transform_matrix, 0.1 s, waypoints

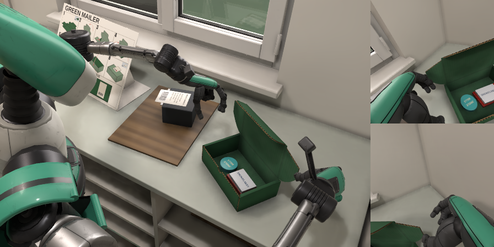R 644 -216 969, 14 71 -69, 98 -19 0, 24, tips 15 19 124, 15 74 126, 6 43 74, -10 40 66, -21 39 59. L 555 129 934, 5 -36 -93, -100 -6 -3, 58, tips 15 -10 125, 24 -83 125, 7 -83 125, -10 -40 65, -21 -39 58. Base. Camera 136 -596 1618, 31 68 -66, 91 -41 1
right matrix: 0.131 0.982 0.138 0.644 0.680 -0.191 0.708 -0.216 0.721 0.001 -0.693 0.969; gripper: 0.024; thumb: 0.015 0.019 0.124; index: 0.015 0.074 0.126; middle: 0.006 0.043 0.074; ring: -0.010 0.040 0.066; little: -0.021 0.039 0.059
left matrix: 0.044 -0.998 0.052 0.555 -0.932 -0.060 -0.357 0.129 0.360 -0.033 -0.932 0.934; gripper: 0.058; thumb: 0.015 -0.010 0.125; index: 0.024 -0.083 0.125; middle: 0.007 -0.083 0.125; ring: -0.010 -0.040 0.065; little: -0.021 -0.039 0.058
base: 0.000 0.000 0.000

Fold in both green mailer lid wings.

right matrix: 0.127 0.981 0.145 0.645 0.684 -0.193 0.704 -0.216 0.719 0.010 -0.695 0.970; thumb: 0.015 0.020 0.124
left matrix: 0.066 -0.997 0.029 0.559 -0.865 -0.072 -0.496 0.156 0.497 0.008 -0.868 0.946; index: 0.024 -0.082 0.125; ring: -0.010 -0.040 0.066; little: -0.021 -0.039 0.059
